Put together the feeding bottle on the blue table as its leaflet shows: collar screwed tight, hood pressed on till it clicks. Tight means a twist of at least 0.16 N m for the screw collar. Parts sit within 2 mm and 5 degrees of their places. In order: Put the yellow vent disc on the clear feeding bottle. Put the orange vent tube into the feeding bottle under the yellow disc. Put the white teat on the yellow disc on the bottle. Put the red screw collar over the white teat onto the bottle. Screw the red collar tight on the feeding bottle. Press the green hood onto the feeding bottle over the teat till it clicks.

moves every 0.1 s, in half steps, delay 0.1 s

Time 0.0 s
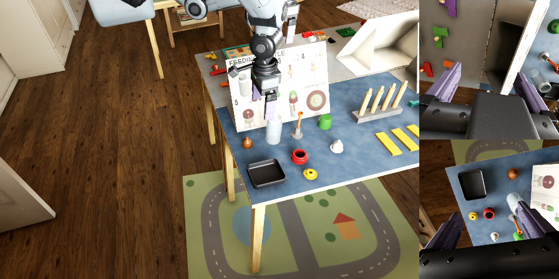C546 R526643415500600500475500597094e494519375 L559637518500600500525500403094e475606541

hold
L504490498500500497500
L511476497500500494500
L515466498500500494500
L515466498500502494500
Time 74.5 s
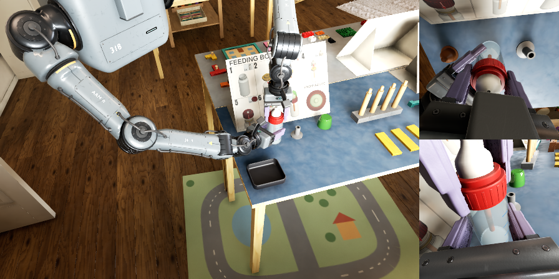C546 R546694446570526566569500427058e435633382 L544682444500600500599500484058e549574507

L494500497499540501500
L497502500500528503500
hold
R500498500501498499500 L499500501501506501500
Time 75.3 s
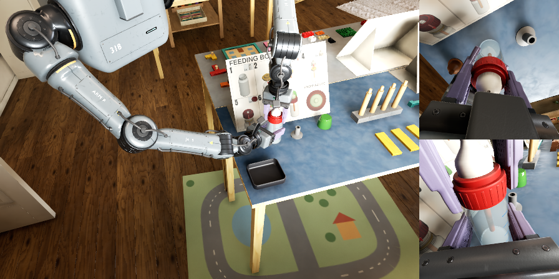C546 R546694447569526567570500428058e436633383 L544682444500600499592499461056e549574506

hold
hold
hold
L499502501501520501500
L499502501501540501500e501488493
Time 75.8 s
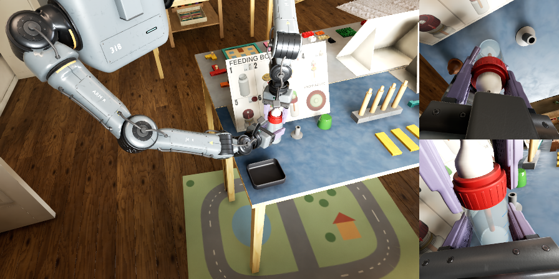C546 R546694447570526567569500428058e436633382 L544682444500600500590499456057e549573506

L497502500501552501500
L496502499501558501500
L496502499499560501500
L497502500499560501500
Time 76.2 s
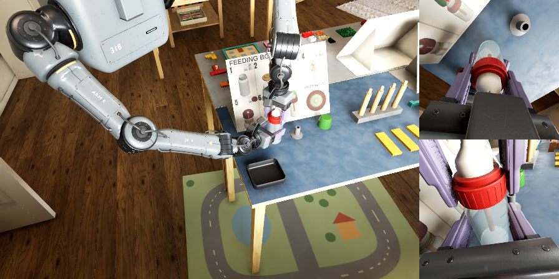C546 R546694447570526566569500427059e435633382 L544682444500600500566500425057e549571505

L499502501500556500500
L499500499500548500500
R499500501501496501490 L500500500500536500500
L500500500500524500500
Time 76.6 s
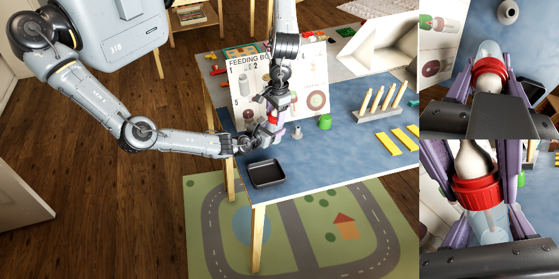C546 R546694447570526567569500428059e436633383 L543682444500600500537500407056e549570504

L501502499500514500500
hold
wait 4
L500500500499502499520
hold
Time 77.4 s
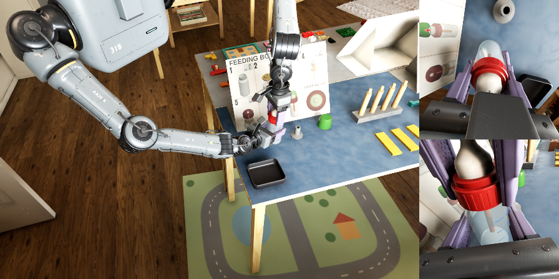C546 R547694447570526566569500427059e436633383 L544682444500600500533500406056e549570504

hold
hold
L500500500500502500500
hold
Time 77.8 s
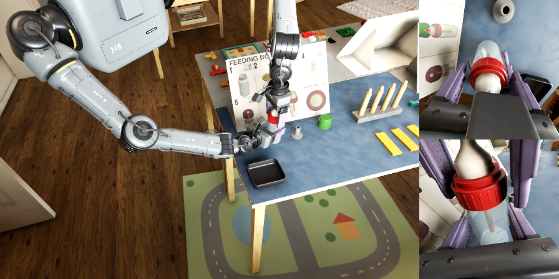C546 R546694447569526568570501429059e436632383 L543682444500600500532500405076e549570504

hold
hold
L500480500
L500456500
L501430499e497460516
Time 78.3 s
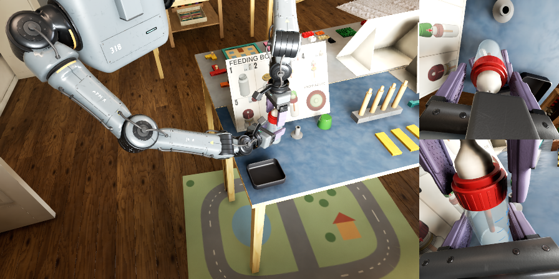C546 R546694447569526568570501428059e436632383 L543677444500600500532500405076e549568505

L506420503500498500500e496456523
L527452509500484500500e496476523
L549498514501470501500
L558522520501466501500
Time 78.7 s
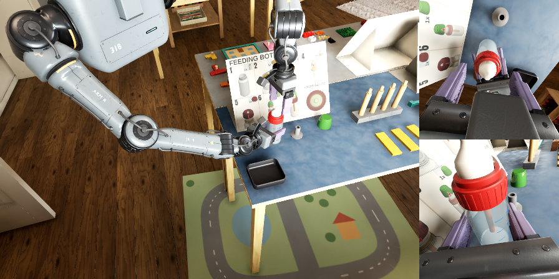C546 R546694447569526568570501428059e436633382 L549667445500600500543500410076e548562510

L559528518500464500500
L560530520500464500500
L559530518500466500500
L560530517499466499500
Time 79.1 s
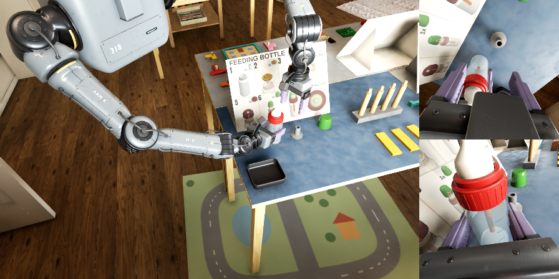C546 R546694447569526568570501428059e436633382 L563674449499600500566500424076e549566511

L559532518499464499500
L559532518500464500500
L560532517501466499500
L560532517501466499500
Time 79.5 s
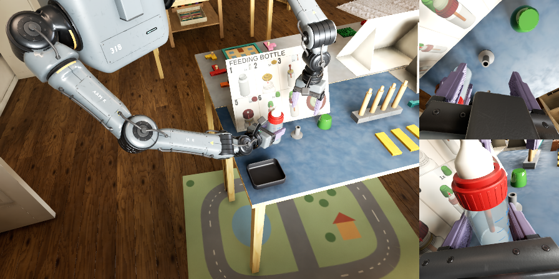C546 R546694447569526568570501428059e436633382 L576681453500600500584500445076e549571509

L559534518500466500500
L559536518499464499500
L559536518499464499500
L558538517500466500500
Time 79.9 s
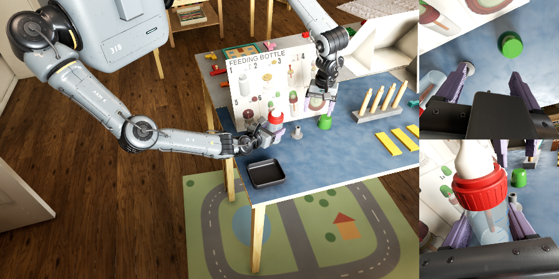C546 R546694447569526568570501428059e436633382 L590689457499600499596500470076e549578504

L553538516501470499500
L539532511501478499500
L524524506499486499500
L513514504499494499500
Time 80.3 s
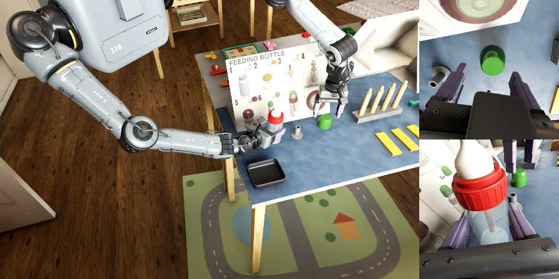C546 R546694447569526568570501428059e436633382 L599696460500600499599500488076e548585497

L504506504501498499500
L503502500501498499500
hold
hold
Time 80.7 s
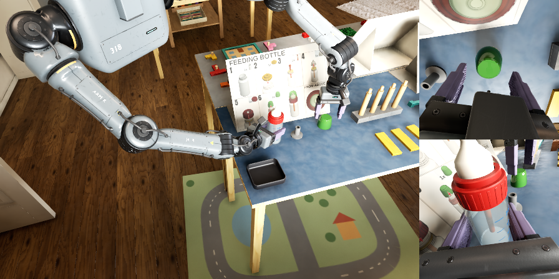C546 R546694447569526568570501428059e436633382 L599697460500600500599500489076e548586496

hold
L500516503
L500532506
L497542503
L499542501
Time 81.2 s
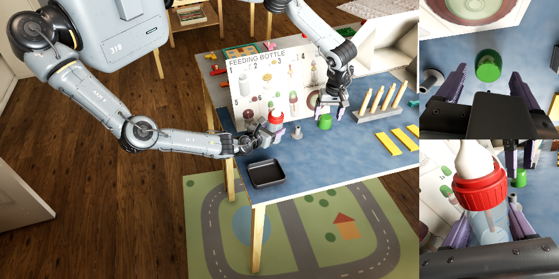C546 R546694447569526568570501428059e436633382 L599702461500600500599500489076e547590493

L500538500
L500530500500500500470
L500518500
hold
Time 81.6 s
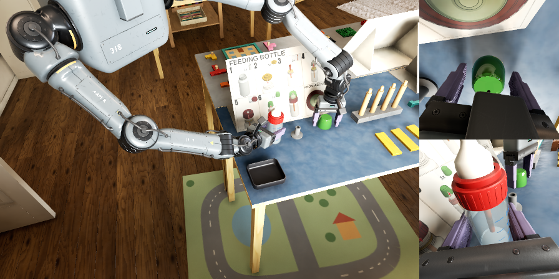C546 R546694447569526568570501428059e436633383 L599709461500600500599500489076e545596490

L501502501
hold
hold
hold
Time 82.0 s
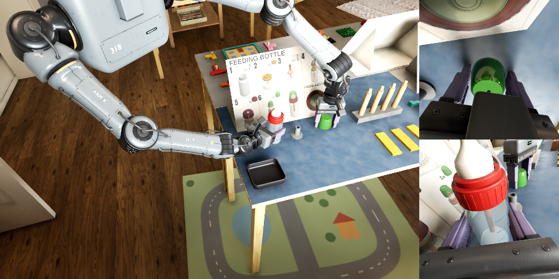C546 R546694447569526568570501428059e436633382 L599710461500600500599500489055e545596489

hold
hold
L494482497
L487462496
L474442493
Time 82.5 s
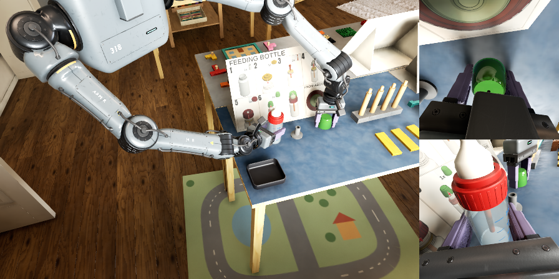C546 R546694447569526568570501428059e436633382 L598707460500600500599500489054e546592493

L457432485
L444426482
L438426479e505446548
L435428479e502452540
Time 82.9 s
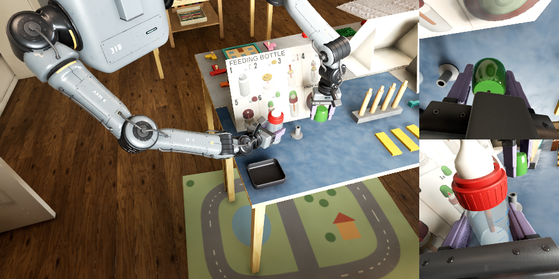C546 R546694447569526568570501428059e436632383 L588692457501600500599499489054e549579506

L435430479e499456534
L434432478e500468527
L432434477e500472521
L429436477
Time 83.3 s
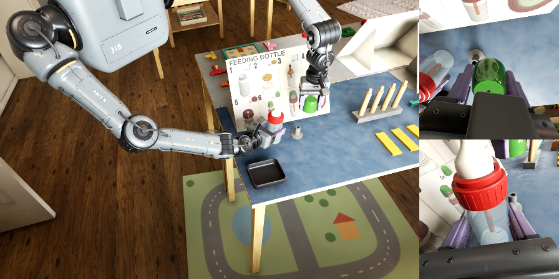C546 R546694447569526568570501428059e436632383 L574676452501600499599499489054e548571513

L427438477
L425442476
L422450473
L421472474
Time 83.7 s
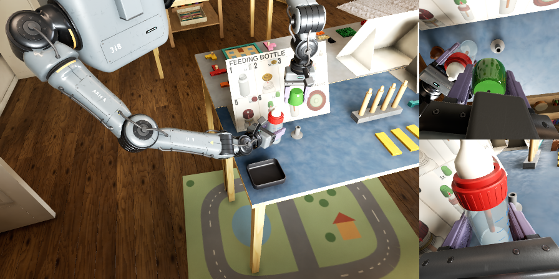C546 R546694447569526568570501428059e436632383 L557662447501600499599499489054e548566515

L425494476
L452516484
L481524494
L494520497
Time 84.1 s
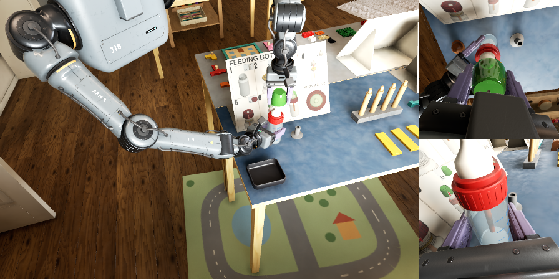C546 R546694447569526568570501428059e436632383 L544662443500600500599500489054e549568511

L499510499
L500504500
hold
hold
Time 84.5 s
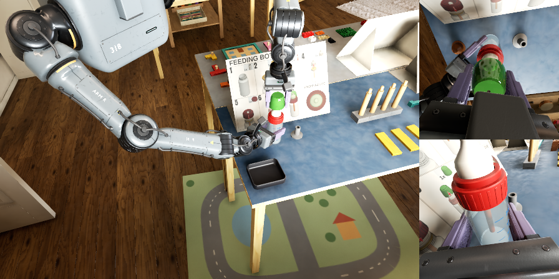C546 R546694447569526568570501428059e436632383 L544664443500600500599500489054e549569511

hold
hold
L503518503e501498499
L504536504e503508497
L501540501
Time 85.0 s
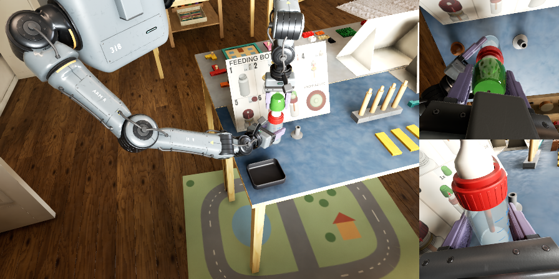C546 R546694447569526568570501428059e436632383 L544668443500600500599500489054e549569510

L500538500
L500522500
L500506500
hold
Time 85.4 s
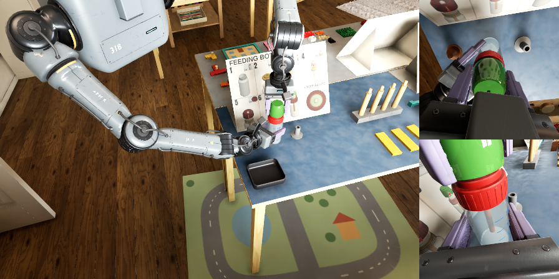C546 R546694447569526568570501428059e436632383 L544674443500600500599500489054e549572509

hold
L500502500
L500506500
L500510500
L500510500
L500510500
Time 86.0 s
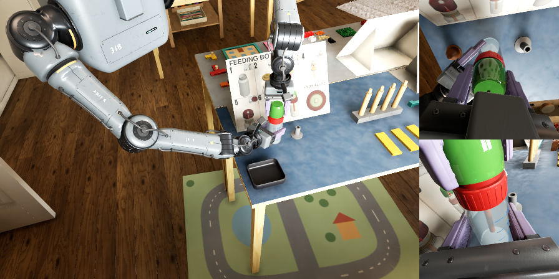C546 R546694447569526568570501428059e436632383 L544675443500600500599500489054e549573509

L500510500
L500510500
hold
hold
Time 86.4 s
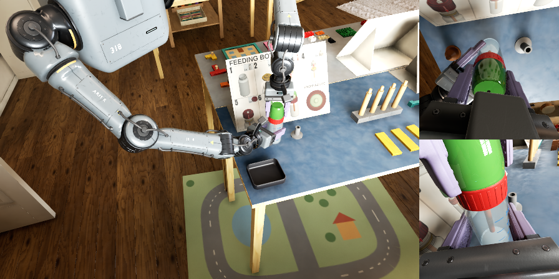C546 R546694447569526567570501428059e436632383 L544676443500600500599500489054e549573508

L499506501
R499498499500500497527 L499502501500500500521
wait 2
L500502500
hold
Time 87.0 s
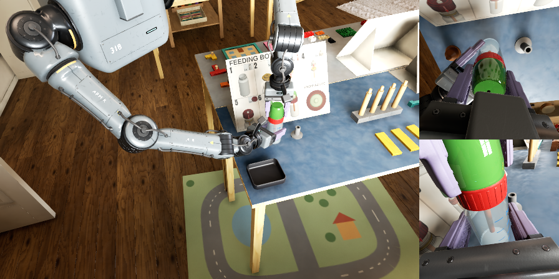C546 R546694447569526567570500428078e436633382 L544676444500600500599500489070e549573508

hold
R499500499 L500496500
R488496489 L500484500
R475492474 L500470500
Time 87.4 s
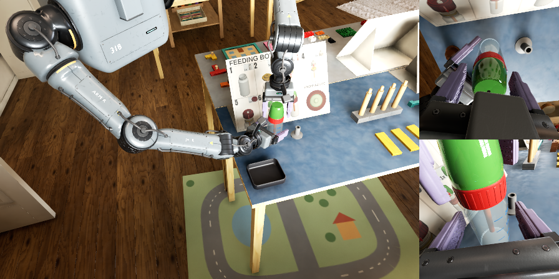C546 R546694447569525567570500428086e435633381 L544675444500600500599500489075e549573509

R458486457 L499450499
R446480446 L499432499
R440478441 L500424500e498454514
R440478441 L501424501e495442506
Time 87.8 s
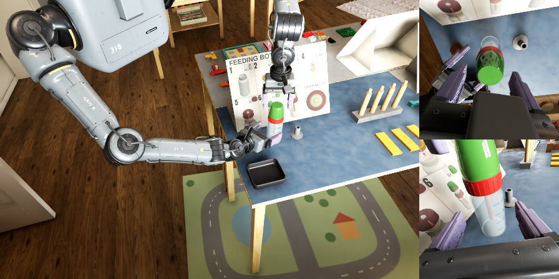C546 R536690437570526567569500428086e423632365 L544663443500600499599500489075e548566512

R442478442 L501426501e493436505
R446480446 L500430500e492446506
R458482457 L500446497e493456505
R472490472 L500466500e493464499
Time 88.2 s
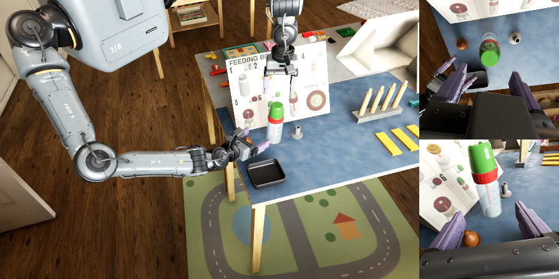C546 R523686424570526567569500428086e411629352 L544647443500600499599500489075e547554513

R487494488 L501482501e496478499
L500496500500500500500e499494501
R500500500
L500500500
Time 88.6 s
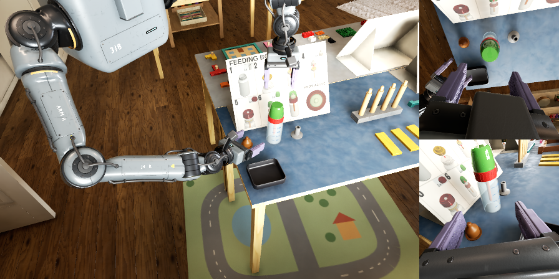C546 R520684422569526567570500428086e409628351 L544644444500600500599500489075e546551513

hold
hold
hold
hold
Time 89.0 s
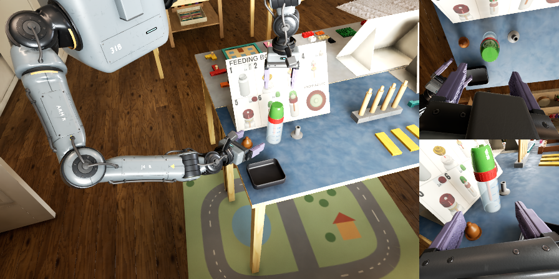C546 R520684422569526567570500428086e409628351 L544644444500600500599500489075e546551513

hold
hold
hold
hold
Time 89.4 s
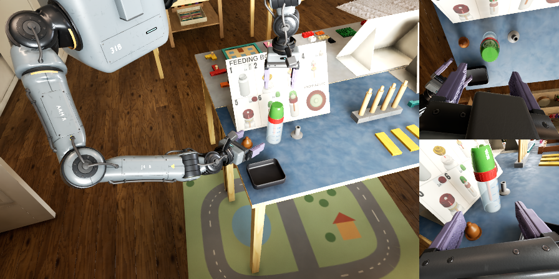C546 R520684422569526567570500428086e409628351 L544644444500600500599500489075e546551513

hold
hold
hold
hold
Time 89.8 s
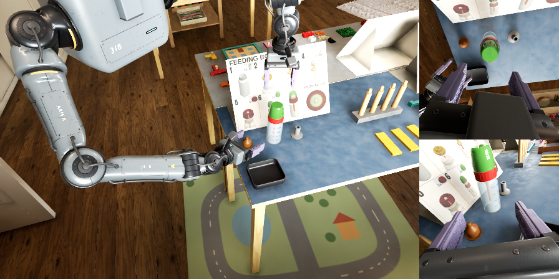C546 R520684422569526567570500428086e409628351 L544644444500600500599500489075e546551513

done
